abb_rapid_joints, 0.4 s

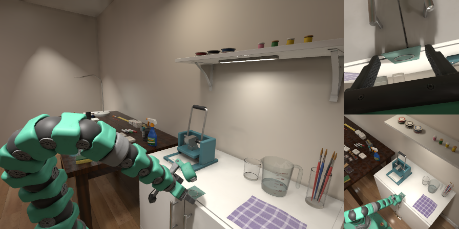R joints 29 -3 12 36 -12 2 -22, 465 -133 14, 69 0 -72, 0 100 1, 82. Torso joints 21. Camera 26 -599 498, 60 77 -21, 79 -61 2
MoveAbsJ [29.4,-2.9,12.4,35.9,-11.9,2.4,-22.5], vmax, fine, tool0;
g_MoveTo 82.2;
Set_torso [21.5];

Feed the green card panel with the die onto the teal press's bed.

MoveAbsJ [29.4,-2.8,12.3,36.0,-12.0,2.1,-22.5], vmax, fine, tool0;
g_MoveTo 77.7;
